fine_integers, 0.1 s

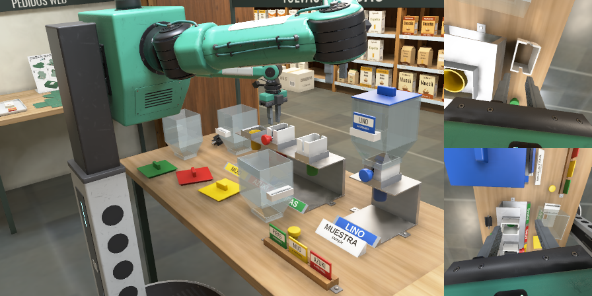R 501 -362 439, 0 0 -100, -98 -21 0, 60. L 655 121 164, 0 0 -100, 100 2 0, 28. Base. Camera -396 -1209 710, 48 80 -36, 84 -53 -8
50064,-36190,43915,-24358,19768,-11,6034,65513,12119,16379,21976,22432,-36,2772,0,0,0

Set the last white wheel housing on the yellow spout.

50048,-36194,43914,-24362,19771,-9,6034,68790,13111,12474,22652,21649,3,2772,12,6,3
